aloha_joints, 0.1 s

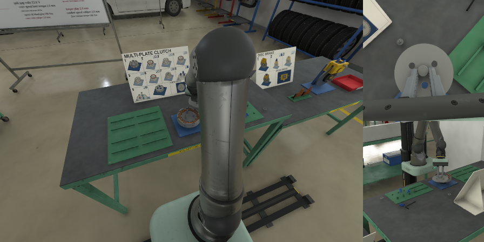R joints 4 19 -10 114 -30 23 56, 561 -176 102, 37 -34 -86, -69 -72 -1, 19. Torso joints 469. Base. Camera 6 124 626, 62 -22 -75, -34 -94 0
[0.073, 0.340, -0.177, 1.987, -0.520, 0.403, 0.975, 0.17, 0.469, 0.000, 0.000, 0.000]

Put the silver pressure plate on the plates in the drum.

[-0.122, 0.271, -0.277, 2.056, -0.613, 0.504, 1.247, 0.00, 0.469, 0.000, 0.000, 0.000]
